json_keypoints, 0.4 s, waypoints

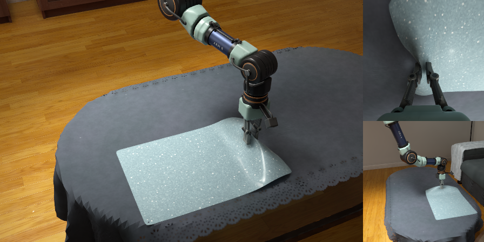R 376 135 49, 0 -1 -100, -2 -100 1, 11. Base. Camera 1144 -391 819, -73 30 -61, 39 92 -2
{"arm": {"points": [375.5, 136.3, 168.8, 375.9, 150.9, 48.6, 375.3, 120.0, 48.9]}, "base": [0.0, 0.0, 0.000]}

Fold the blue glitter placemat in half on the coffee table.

{"arm": {"points": [376.0, 133.1, 174.5, 376.0, 147.3, 54.4, 375.4, 116.5, 54.7]}, "base": [-0.1, 0.0, 0.000]}
